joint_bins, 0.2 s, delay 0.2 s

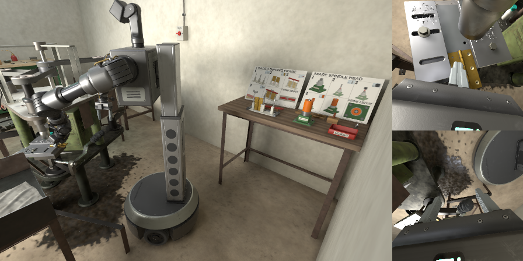R joints 86 32 -115 119 -59 -16 92, 418 -182 763, 3 14 -99, -98 18 0, 82. L joints 70 8 -119 67 -21 -34 -55, 664 48 666, 63 -17 -76, -27 -96 0, 0. Torso joints 687. Base. Camera -316 1129 1330, 5 -90 -44, -100 -5 0

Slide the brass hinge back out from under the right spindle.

128 128 128 129 128 128 129 189 137 139 126 156 126 120 129 1 128 128 128 128
